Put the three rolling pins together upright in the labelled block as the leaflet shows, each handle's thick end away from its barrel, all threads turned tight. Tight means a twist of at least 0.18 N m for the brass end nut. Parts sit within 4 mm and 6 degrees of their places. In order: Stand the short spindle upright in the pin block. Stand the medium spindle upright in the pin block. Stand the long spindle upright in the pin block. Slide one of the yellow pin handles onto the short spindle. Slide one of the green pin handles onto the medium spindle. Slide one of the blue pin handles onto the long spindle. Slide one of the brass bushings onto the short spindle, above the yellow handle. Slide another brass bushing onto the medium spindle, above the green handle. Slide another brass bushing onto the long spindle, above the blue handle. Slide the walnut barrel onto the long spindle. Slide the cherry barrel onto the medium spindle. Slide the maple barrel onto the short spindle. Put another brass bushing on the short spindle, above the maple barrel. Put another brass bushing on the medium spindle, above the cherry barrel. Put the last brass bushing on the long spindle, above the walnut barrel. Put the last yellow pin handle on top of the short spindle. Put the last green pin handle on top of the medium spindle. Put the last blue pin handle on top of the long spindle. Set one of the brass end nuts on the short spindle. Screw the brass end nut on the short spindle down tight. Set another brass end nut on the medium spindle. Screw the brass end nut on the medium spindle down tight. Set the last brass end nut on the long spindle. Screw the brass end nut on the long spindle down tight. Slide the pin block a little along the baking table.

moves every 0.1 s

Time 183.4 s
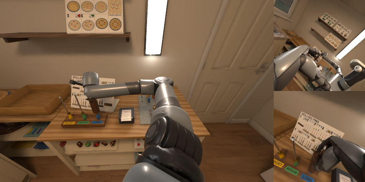C534 R425603383468595498498501600042t517516624i526574625m506576625r486543556e533565352 L440509177567525570572500430096t517513622i529394623m506393625r482393621e424586132 E438534

R500509499e499501500
R500505500
hold
hold
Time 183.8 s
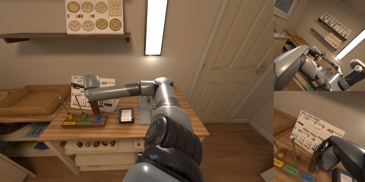C534 R425606383468595498498501600043t517515624i526574625m506576625r486543556e533565352 L440509177567525570572500431096t517513622i529394623m506393625r482393621e424587132 E438534

hold
Rt501508499i500496499m500495499
Rt499500500i500499500m500499500
R500499500t500499500i500501500m500501500
R500497500t500499500i500502500m500502500
R500490500t500499500i500503500m500503500
R500482500t500498500i500503500m500503500
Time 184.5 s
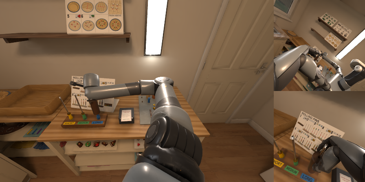C534 R425603383468595498498501600048t516513624i526577625m506579625r486543556e533565352 L440509177567525570572500430096t517513622i529394623m506393625r482393621e424587132 E438534

R503479501t500493500i501509500m500507500r500498504
R509480503500501500500t500492500i501511500m500509500r500497506
R521486507500505500500i501508500r500498507
R532493512500509500500r500499506
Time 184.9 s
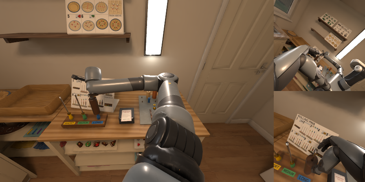C534 R432596385468595500503501600065t516506624i527587625m506587625r487540563e537559351 L440509177567524570572500430096t517513622i529394623m506393625r482393621e424587132 E438534

R538498516500514500500r500500504
R540502517500517500500r500500503
R541505519500518499500
R541507520500519499500
